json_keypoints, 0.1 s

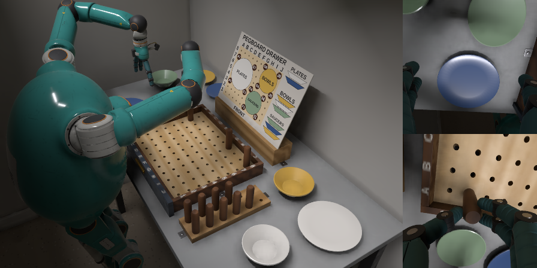R 481 93 110, -6 -4 -100, -96 -26 6, 18, tips 0 -17 144, 12 18 146, -12 18 146. L 374 316 166, 0 0 -100, 0 -100 0, 126, tips 0 75 145, 12 -74 147, -12 -74 147. Base. Camera -107 -1063 974, 38 69 -62, 87 -49 -2
{"right": {"points": [487.5, 98.0, 229.8, 498.9, 98.3, 108.8, 462.5, 88.3, 111.3], "thumb": [0.0, -17.0, 144.2], "index": [11.5, 17.8, 146.1], "middle": [-11.5, 17.9, 145.9]}, "left": {"points": [374.1, 315.5, 285.9, 374.4, 242.7, 165.7, 374.1, 388.8, 166.0], "thumb": [0.0, 75.1, 145.4], "index": [11.5, -74.0, 146.6], "middle": [-11.5, -74.0, 146.6]}, "base": [0.0, 0.0, 0.000]}

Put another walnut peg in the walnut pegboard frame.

{"right": {"points": [487.5, 98.0, 237.3, 501.3, 98.9, 116.2, 460.2, 87.7, 119.0], "thumb": [0.0, -20.0, 144.2], "index": [11.5, 20.7, 146.1], "middle": [-11.5, 20.9, 145.9]}}
